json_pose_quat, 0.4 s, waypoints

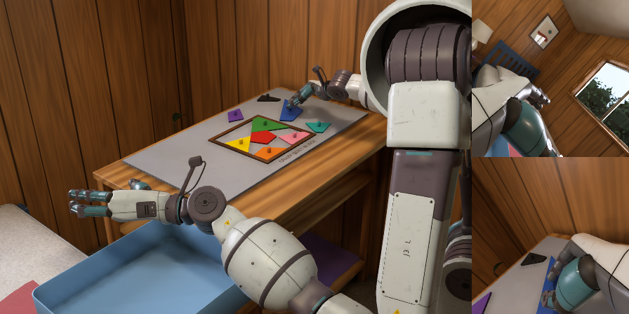R 694 -637 50, 74 28 -62, 32 -95 -5, 10, tips 21 37 153, 23 80 155, 9 54 93. L 632 385 238, 95 -26 -18, -29 -94 -16, 119, tips 21 14 152, 30 -130 154, 6 -130 154. Base. Camera -173 1083 865, 48 -73 -48, -85 -53 -4
{"right": {"position": [0.694, -0.637, 0.050], "rotation": [0.091, -0.889, -0.135, -0.429], "gripper": 0.010, "thumb": [0.021, 0.037, 0.153], "index": [0.023, 0.080, 0.155], "middle": [0.009, 0.054, 0.093]}, "left": {"position": [0.632, 0.385, 0.238], "rotation": [0.034, 0.750, -0.165, 0.639], "gripper": 0.119, "thumb": [0.021, 0.014, 0.152], "index": [0.030, -0.130, 0.154], "middle": [0.006, -0.130, 0.154]}, "base": [0.000, 0.000, 0.000]}

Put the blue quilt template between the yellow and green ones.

{"right": {"position": [0.693, -0.638, 0.036], "rotation": [0.091, -0.889, -0.134, -0.429], "gripper": 0.000, "thumb": [0.021, 0.045, 0.153], "index": [0.024, 0.073, 0.155]}, "left": {"rotation": [0.034, 0.750, -0.165, 0.640]}}
